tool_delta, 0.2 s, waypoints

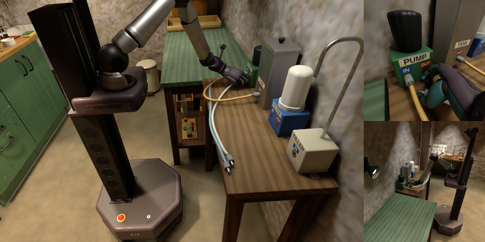R 286 580 1056, 49 79 37, 71 -12 -69, 39, tips 15 19 124, 23 75 126, 5 72 125, -10 40 63, -21 39 58. Base. Camera 1402, -4 62 78, 100 7 0

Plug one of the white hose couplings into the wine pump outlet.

R504501495500500500497t500502500i501498500m501500500r500500501l500500502 B500500500
